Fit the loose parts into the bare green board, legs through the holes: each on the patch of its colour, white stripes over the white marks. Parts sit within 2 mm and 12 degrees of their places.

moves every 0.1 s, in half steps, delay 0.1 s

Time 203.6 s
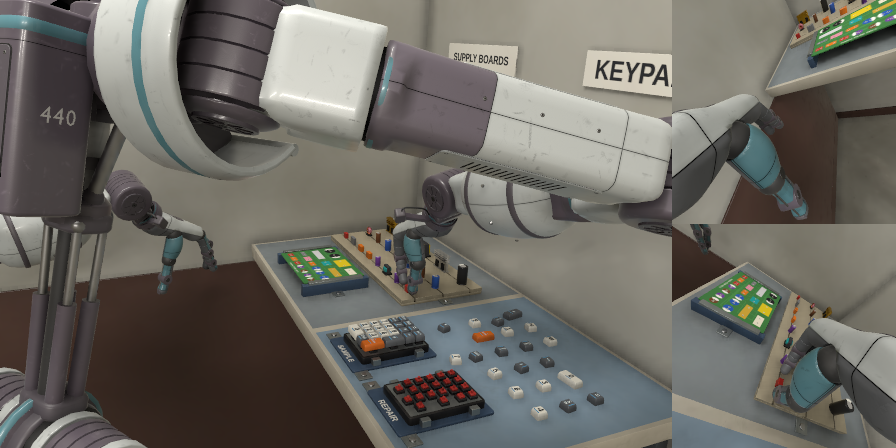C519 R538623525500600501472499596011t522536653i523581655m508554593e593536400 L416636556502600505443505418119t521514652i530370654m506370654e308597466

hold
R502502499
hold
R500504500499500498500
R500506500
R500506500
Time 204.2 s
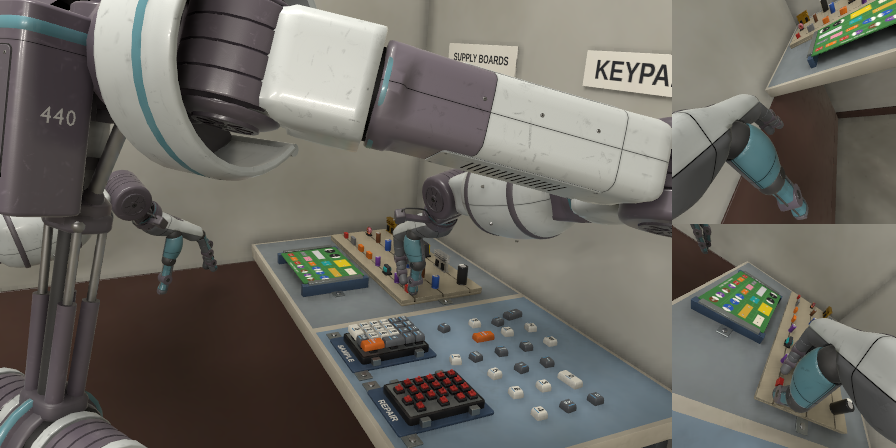C519 R539623525500600501472500596011t522536653i523581655m508554593e593537400 L416636556502600505443505418119t521514652i530370654m506370654e308597466

R500506500
R500500500
hold
hold
hold
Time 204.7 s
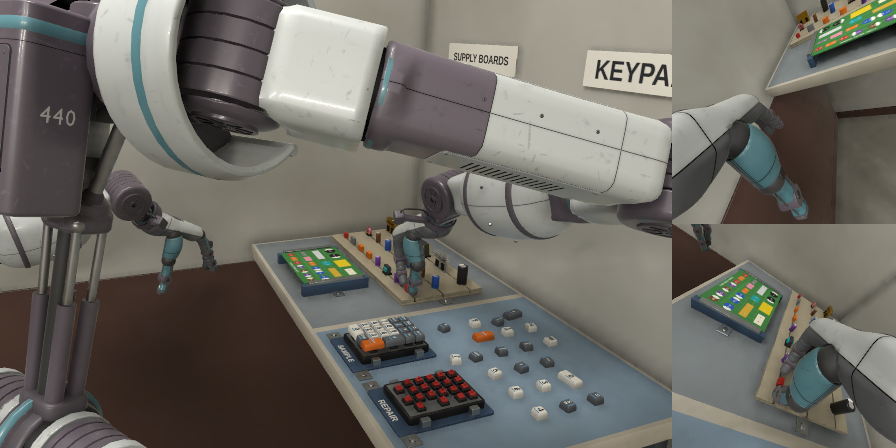C519 R539623525501600500472500596011t522536653i523580655m508554593e593537400 L416636556502600504443505418119t521514652i530370654m506370654e308597466

hold
hold
R500498497
R499496496
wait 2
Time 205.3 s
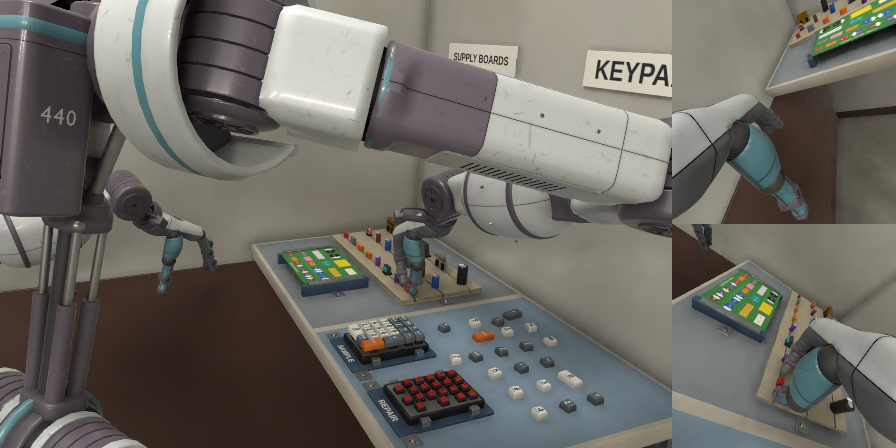C519 R538623525501600500472500596011t522536653i523580655m508554593e593537400 L416636556502600504443505418119t521514652i530370654m506370654e308597466

hold
R500502500t500502500i501497500
Rt500505500i501494500
hold
Rt499505500i500494500
Rt499504500i500494500
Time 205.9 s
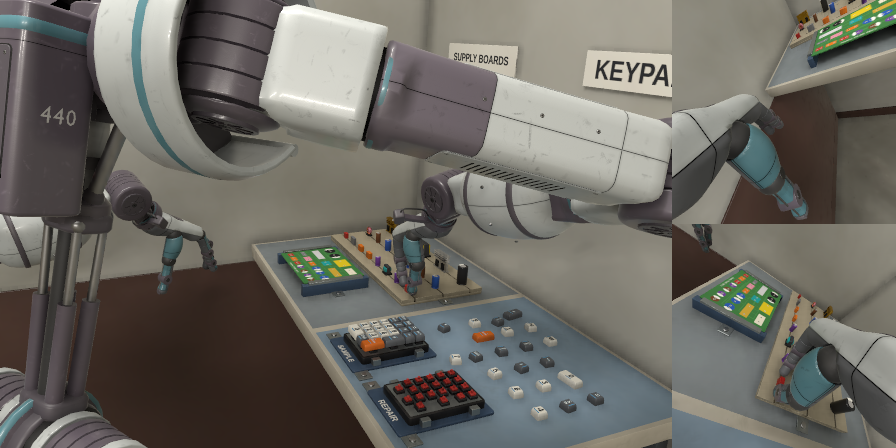C519 R538623525501600500472500596005t522540653i524576655m508554593e593537400 L416636556502600504443505418119t521514652i530370654m506370654e308597466

Rt500504500i501494500
Rt501500500i500498500
Rt501504499i501495498m500500499
Rt501508498i501492497m500499496
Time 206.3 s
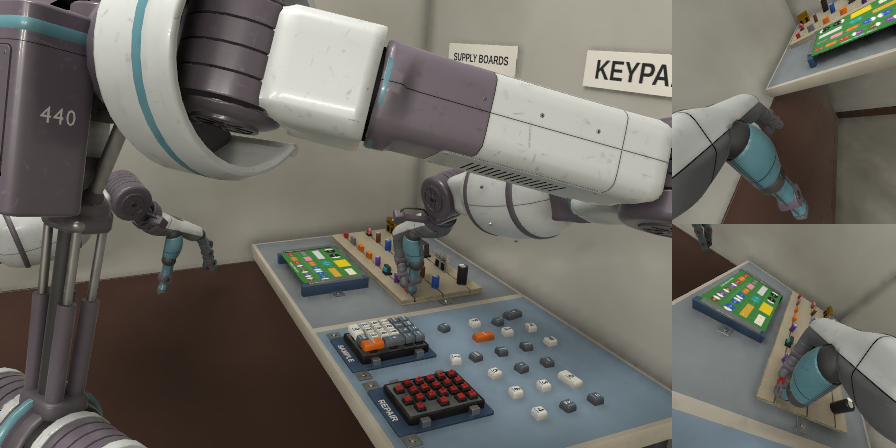C519 R538623525501600500472500596001t521542654i524572656m508554593e593537400 L416636556502600505443505418119t521514652i530370654m506370654e308597466

R497490500t501510497i502491497
R493468504m500500496
R468452517t501510497i502490497m500500496
R432450535i501490497m500500496
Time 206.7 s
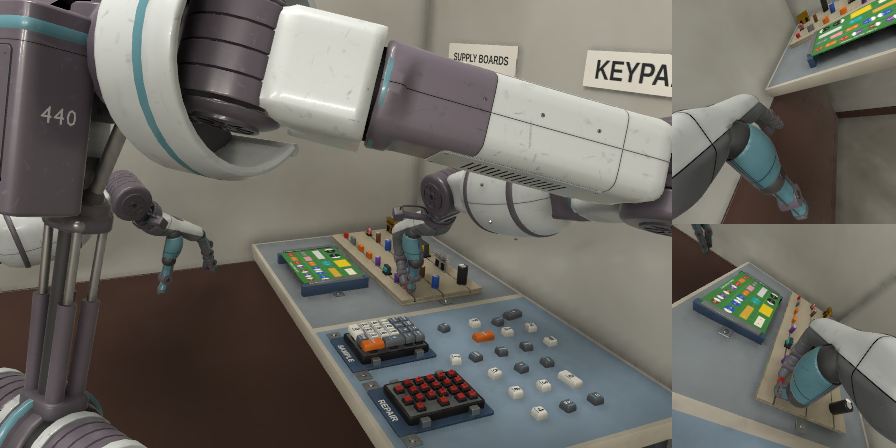C519 R538621525500600500472500596000t522543653i525571655m508554589e593536400 L416636556502600504443505418119t521514652i530370654m506370654e308597466

R400462549501502502500m500500496e491516579
R387472558e484524598
R379484559m500500496e477534607
R377492559e468542612
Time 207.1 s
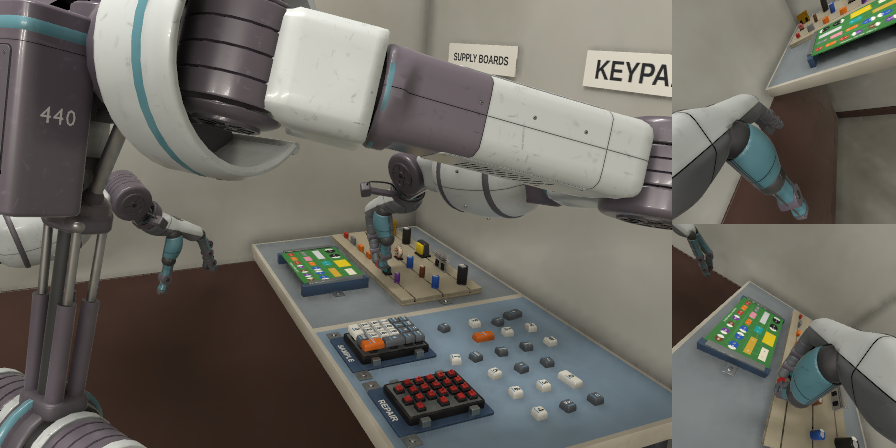C519 R521612534500600501473499596000t521543653i524571655m508554584e591538413 L416636556501600505443505418119t521514652i530370654m506370654e308597466

R379498559503502500500m500500496e459544612
R381502561e451544611
R387510556m500501498e446542602
R399516548e447540588
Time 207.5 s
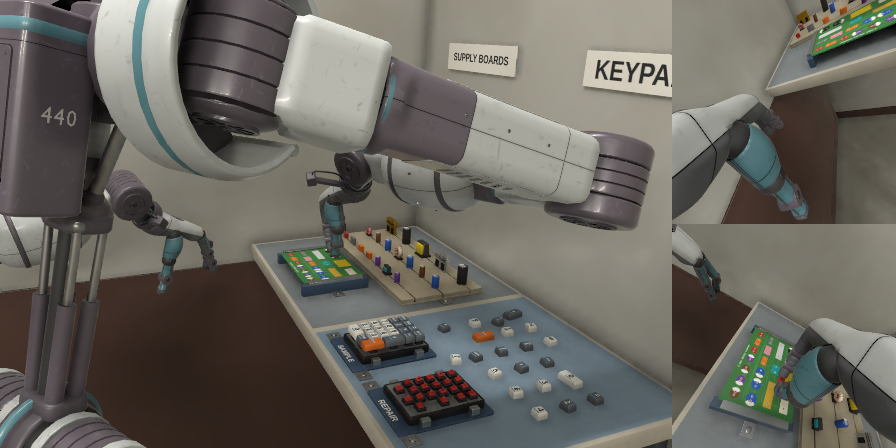C519 R497612546500600502474498597000t521543653i524571655m509554580e584547436 L416636556501600505443504418119t521514652i530370654m506370654e308597466

R425524536503502500500e454536563
R453530522
R479526510
hold
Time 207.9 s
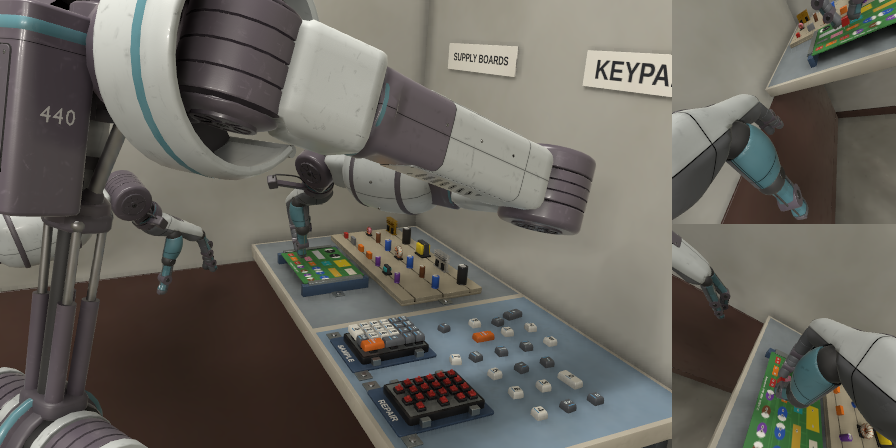C519 R480616554500600502475498597000t521543653i524571655m509555579e574554450 L416636556501600504443504418119t521514652i530370654m506370654e308597466

hold
R500498500500500500500
R500500500
hold
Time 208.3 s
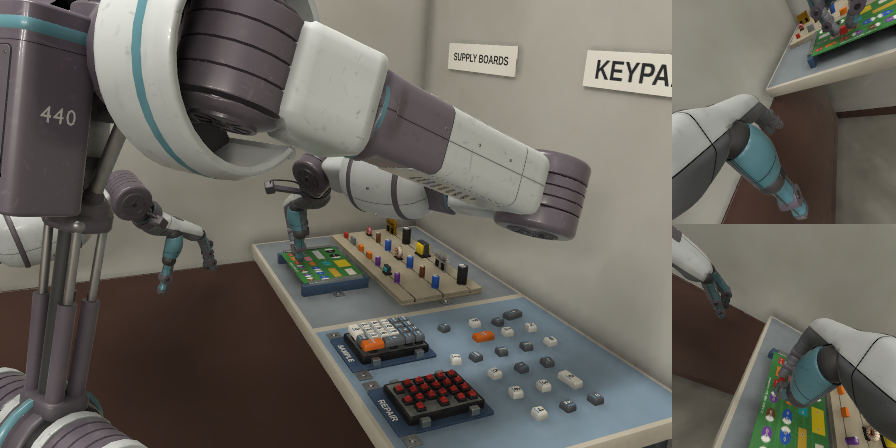C519 R479618554500600503475497597000t521543653i524571655m509555579e574555450 L416636556502600505443505418119t521514652i530370654m506370654e308597466

R501502502
R500502503
R500504503
R501504502
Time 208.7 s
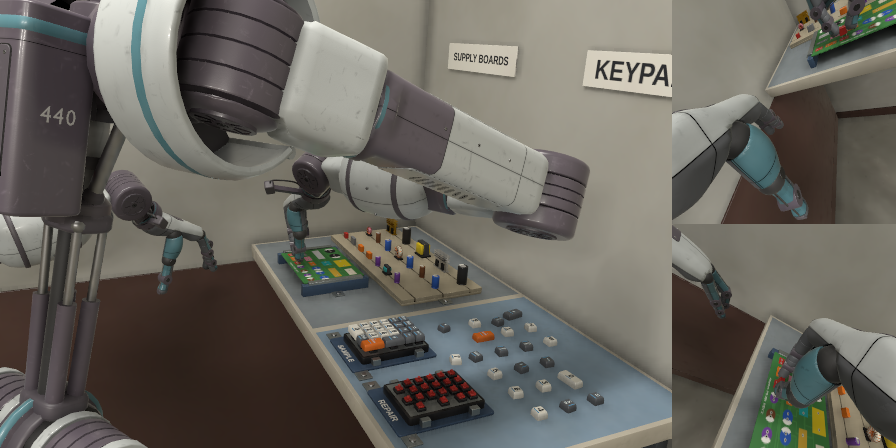C519 R479618554500600503475497597000t521543653i524571655m509555579e573555451 L416636556502600504443505418119t521514652i530370654m506370654e308597466

R500506500
R500506500
hold
hold
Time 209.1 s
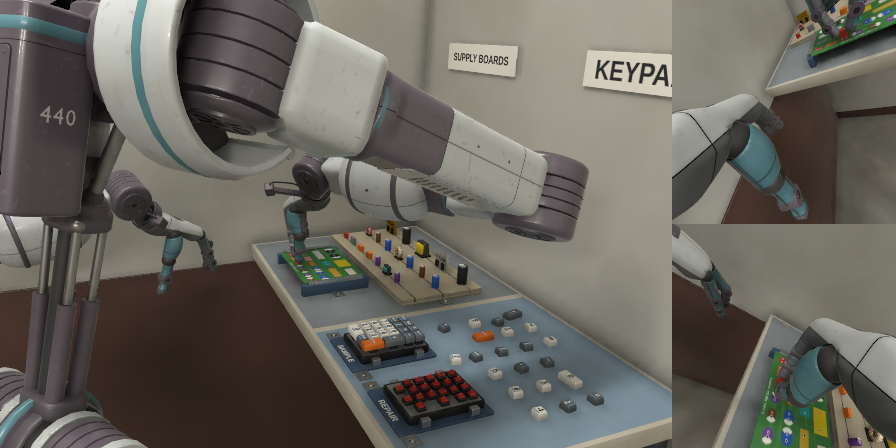C519 R479619554500600503475497597000t521543653i524571655m509555579e573556451 L416636556502600504443505418119t521514652i530370654m506370654e308597466

hold
R500504500t501505499i501495499
R500506500t500499500i500499500
Ri500501500
R500500500t500499500
Ri500501500
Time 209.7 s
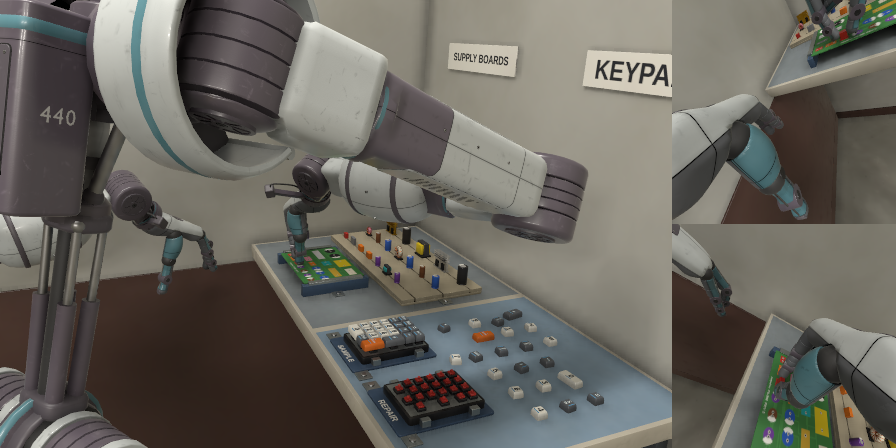C519 R479620554500600503475497597002t521541653i524572656m509555579e573556451 L416636556502600504443505418119t521514652i530370654m506370654e308597466

Rt500499500i500501500
Rt500495500i499505500
Ri499505499
Rt500497500m500500502
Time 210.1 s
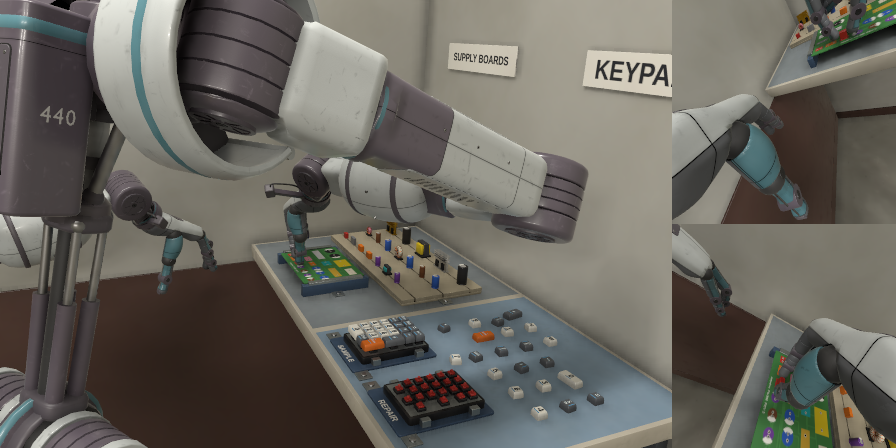C519 R479620554500600503475497597004t521540653i524574656m509555579e573556451 L416636556502600504443505418119t521514652i530370654m506370654e308597466

R500496500t501500500m500500505
R504480505t501502500m500499505
R510464518m500499509
R526460549t500501500m500501506
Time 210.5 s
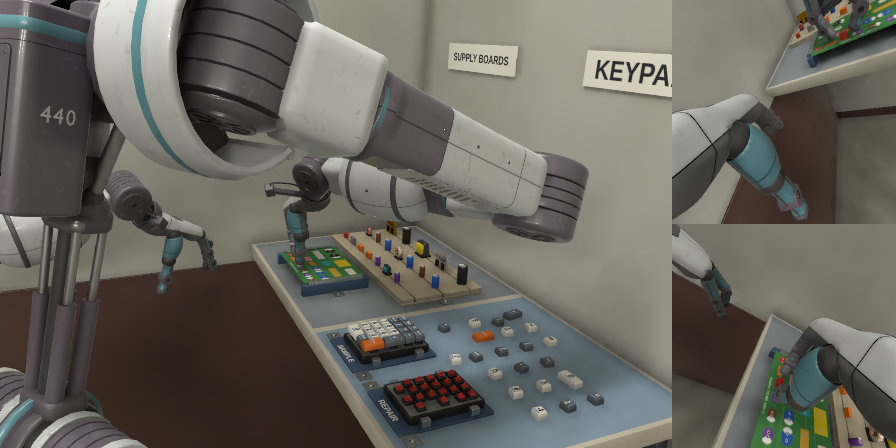C519 R480618554500600502475497597009t521537653i523578655m509555583e573556451 L416636556502600504443505418119t521514652i530370654m506370654e308597466

R541468578497498500500m500501505e497460537
R552480597m500500503e494460545
R557486606m500500503e488464547
R559496608500498500500e480476547
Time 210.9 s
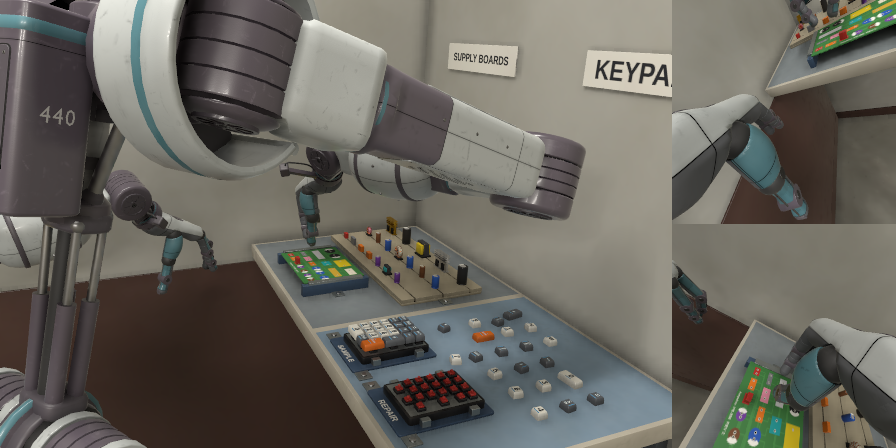C519 R487612568500600501474499597008t522538653i523578655m509555590e573548457 L416636556501600505443505418119t521514652i530370654m506370654e308597466

R559498608m500500502e474478549
R559504605500498500500
R557514599
R549516590
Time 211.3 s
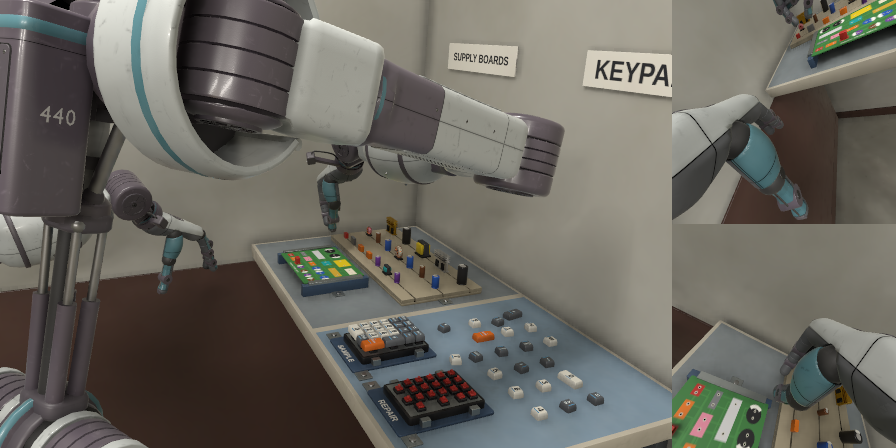C519 R498612589500600500473500596008t522538653i523578655m509554593e568544467 L416636556501600505443505418119t521514652i530370654m506370654e308597466

R539522572502500499500
R525528544
R514528522e486506515
R504518507502500499500
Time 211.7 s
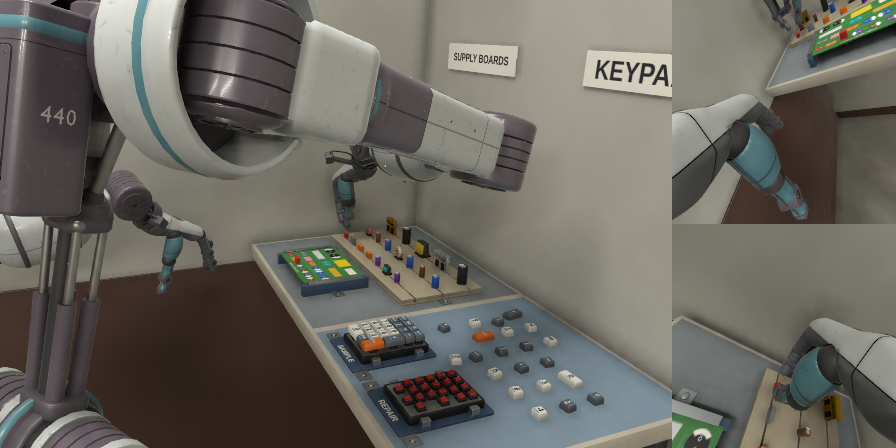C519 R507615604499600499472500596008t522538653i523578655m509554593e561545475 L416636556501600504443504418119t521514652i530370654m506370654e308597466

hold
R500500500
hold
hold
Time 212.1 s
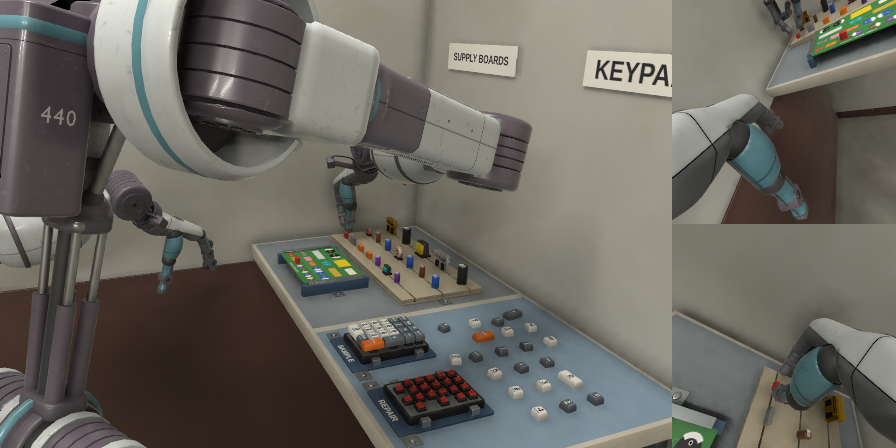C519 R507618605500600500472500596008t522538653i523578655m509554593e560545476 L416636556502600505443505418119t521514652i530370654m506370654e308597466

hold
R502508499
R502516499
R500522500
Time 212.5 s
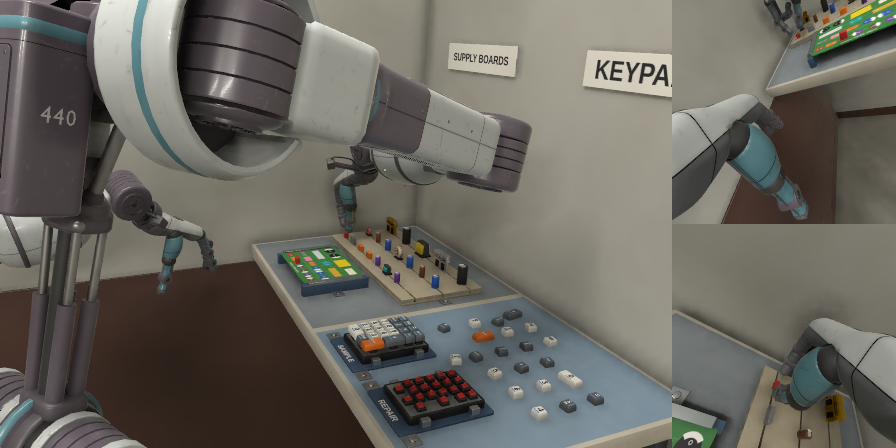C519 R507619605500600500472500596008t522538653i523578655m509554593e560545476 L416636556502600505443505418119t521514652i530370654m506370654e308597466

R498520501
R500516500
R502512499
hold
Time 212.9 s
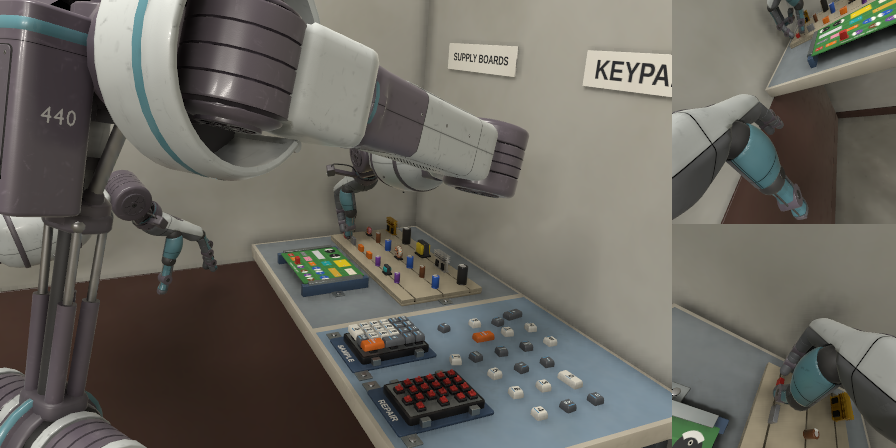C519 R507622605500600500472500596008t522538653i523578655m509554593e559548476 L416636556502600504443505418119t521514652i530370654m506370654e308597466

R500502500
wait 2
R500502500t500503500i501497500
Rt500505500i501496500
R500502500
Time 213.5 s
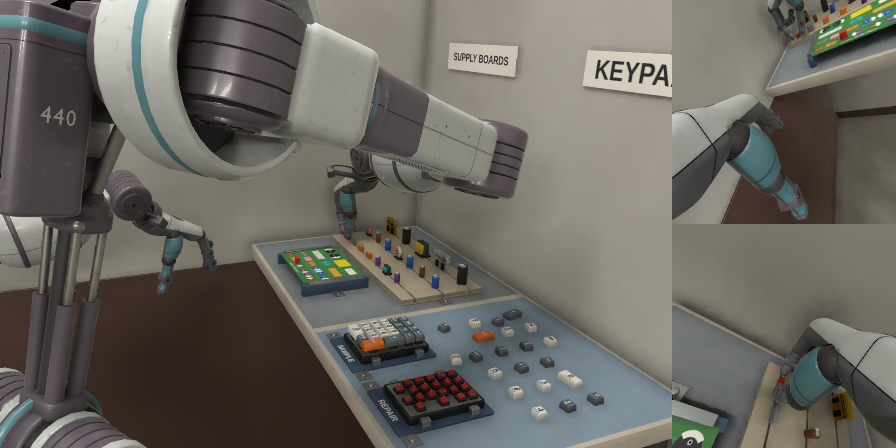C519 R507623605500600500472500596006t522539653i524577655m509554593e559548476 L416636556502600504443505418119t521514652i530370654m506370654e308597466

Rt500505500i500496500
Rt500504500i500496500
Rt500501500i499500500
Rt500503499i500497499m500500499
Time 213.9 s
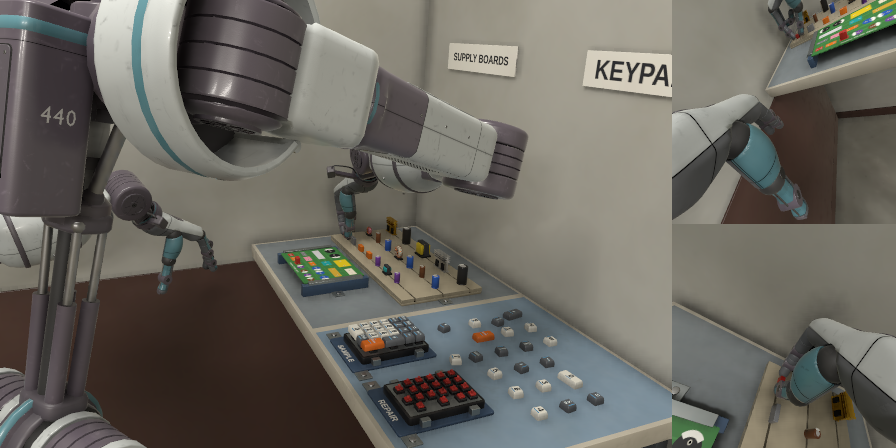C519 R507623605500600500472500596000t522543654i524574655m509554593e559548476 L416636556502600505443505418119t521514652i530370654m506370654e308597466

Rt500507497i501493497m500499496
Rt501509497i502491497
R497488497m500500496
R495468494t501509498i501492498m500500496
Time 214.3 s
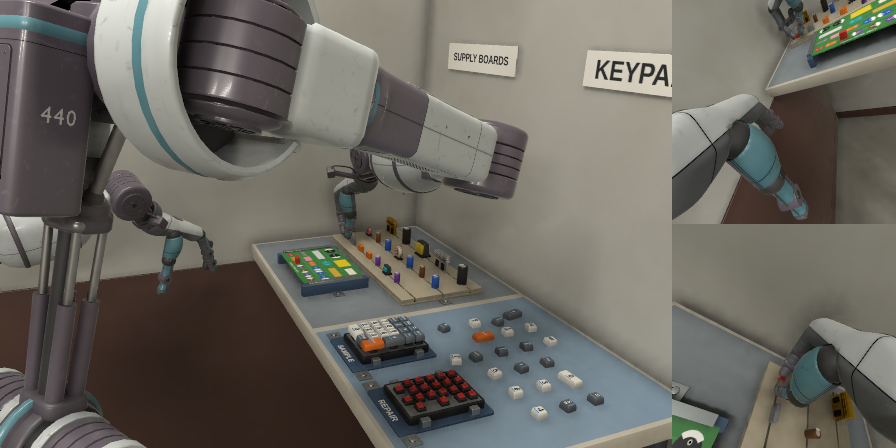C519 R507623605500600500472500596000t521544653i524573654m509553589e559548476 L416636556502600504443505418119t521514652i530370654m506370654e308597466

R479450476m500500496
R456446446m500500496e533478474
R431456417500502500500e537486463
R419468403m500500496e533498461
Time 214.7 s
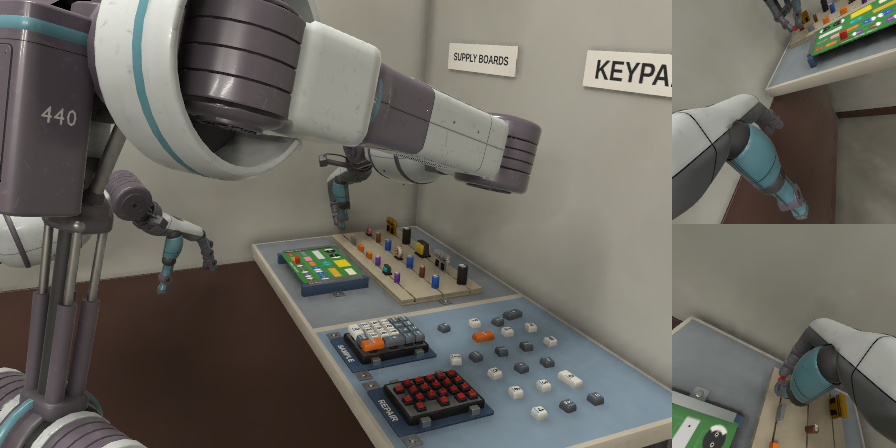C519 R501614598500600500473500596000t521545653i524573655m509554585e563545473 L416636556502600504443505418119t521514652i530370654m506370654e308597466

R412486399501502502500e523512462
R414500397m500500496e515522466
R419510403e509528471
R428518414498502501500e502532477
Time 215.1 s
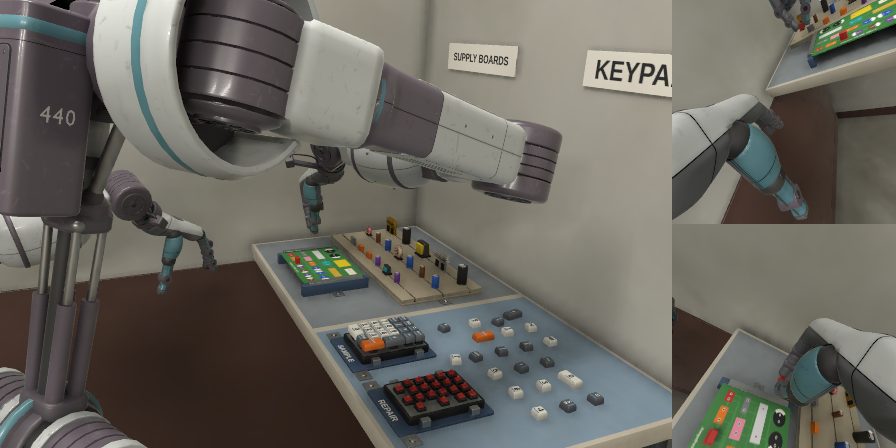C519 R485611578500600502474498597000t521545653i524573655m509554581e568547466 L416636556502600505443505418119t521514652i530370654m506370654e308596466

R445526436m500502499e497532484
R467530462e494526490
R486528483e496518495
R495518494
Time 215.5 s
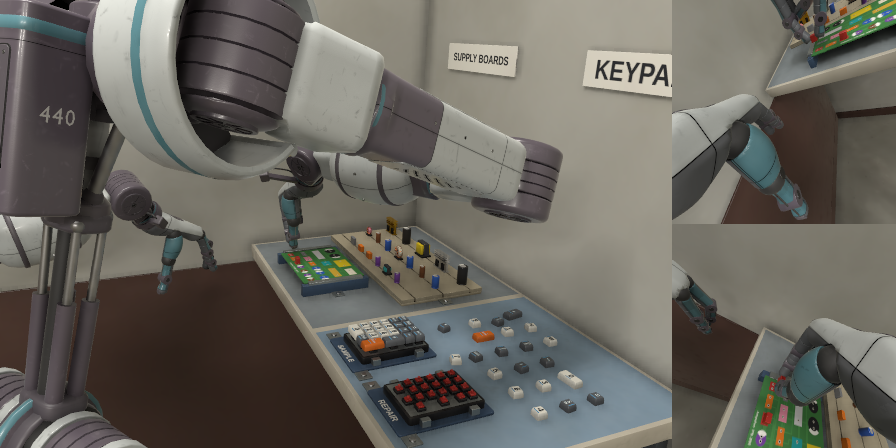C519 R475616566500600502475498597000t521545653i524573655m509556579e568553462 L416636556502600505443505418119t521514652i530370654m506370654e308596466

hold
hold
hold
R500502500
R502504499
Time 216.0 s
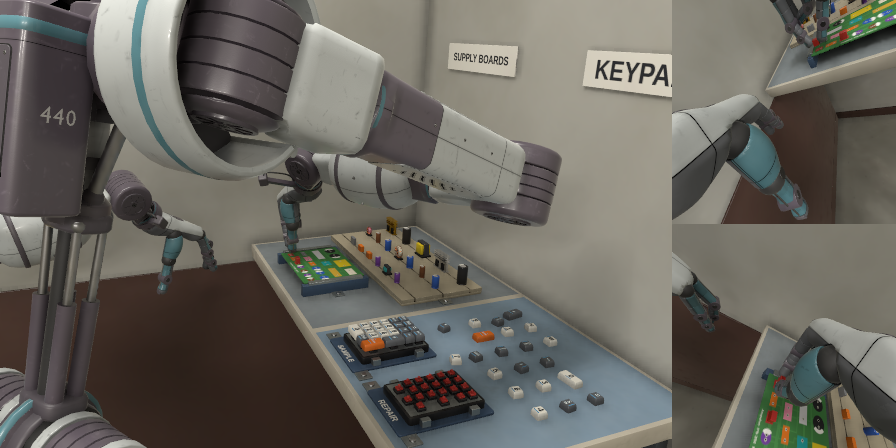C519 R475617566499600502475498597000t521545653i524573655m509556579e568554462 L416636556502600505443505418119t521514652i530370654m506370654e308597466

R502506499
R502506499
R500506500
R500506500
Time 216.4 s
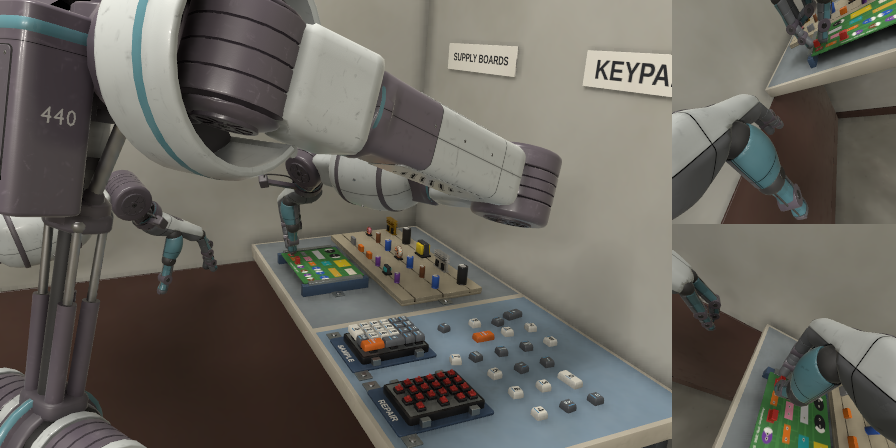C519 R475619566499600502475498597000t521545653i524573655m509556579e568555461 L416636556502600504443505418119t521514652i530370654m506370654e308597466

hold
hold
hold
Rt501504499i501495499
R500502500t501500500i500499500
